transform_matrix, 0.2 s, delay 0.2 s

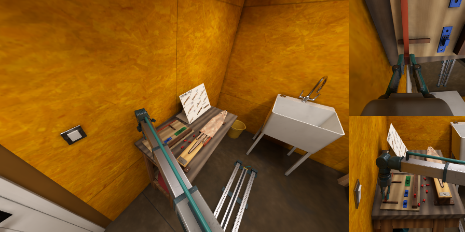R 350 815 78, 0 0 -100, -10 -99 0, 11. Base. Camera 20 226 788, 60 51 -62, 65 -76 0
matrix: 0.995 -0.103 -0.002 0.350 -0.103 -0.995 0.002 0.815 -0.002 -0.002 -1.000 0.078; gripper: 0.011
base: 0.000 0.000 0.000

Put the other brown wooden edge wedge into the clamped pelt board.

matrix: 0.998 -0.066 -0.002 0.346 -0.066 -0.998 0.003 0.721 -0.002 -0.003 -1.000 0.099; gripper: 0.000
